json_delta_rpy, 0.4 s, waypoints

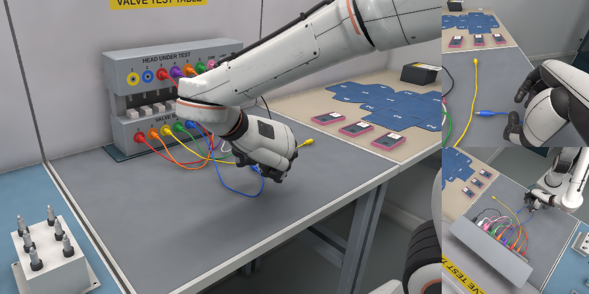R 487 15 902, 43 -24 -87, -47 -88 1, 9, tips 24 45 155, 25 89 157, 9 62 105, -14 57 93, -30 55 85. Base. Camera -83 460 1312, 77 -45 -45, -50 -87 1

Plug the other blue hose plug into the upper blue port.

{"arm": {"position": {"x": 22.2, "y": -24.3, "z": -13.2}, "rotation": {"roll": -0.1, "pitch": -0.5, "yaw": 17.8}, "thumb": {"thumb_x": 0.0, "thumb_y": -0.3, "thumb_z": 0.3}, "index": {"index_x": 0.0, "index_y": -0.8, "index_z": -0.6}, "middle": {"middle_x": -0.1, "middle_y": 0.2, "middle_z": 0.2}, "ring": {"ring_x": -0.1, "ring_y": 0.0, "ring_z": 0.3}, "little": {"little_x": 0.4, "little_y": 0.1, "little_z": -0.2}}, "base": {"forward": -0.3, "left": 0.4, "turn_left": 0.0}}
